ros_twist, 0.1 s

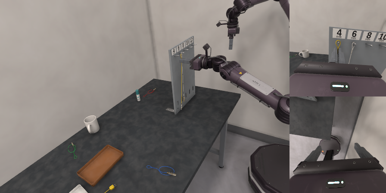R 466 -230 337, 0 0 -100, 0 -100 0, 110. L 711 172 380, 97 -26 0, -26 -97 0, 3. Base. Camera 458 1138 736, 42 -76 -49, -90 -40 -16

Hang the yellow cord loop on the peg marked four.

right_twist: {linear: {x: 0.000, y: 0.000, z: 0.000}, angular: {x: 0.00, y: 0.00, z: 0.00}}
right_gripper: {position: 0.110}
left_twist: {linear: {x: 0.028, y: -0.006, z: -0.010}, angular: {x: 0.00, y: 0.00, z: 0.00}}
left_gripper: {position: 0.000}
cmd_vel: {linear: {x: 0.000, y: 0.000}, angular: {z: 0.00}}
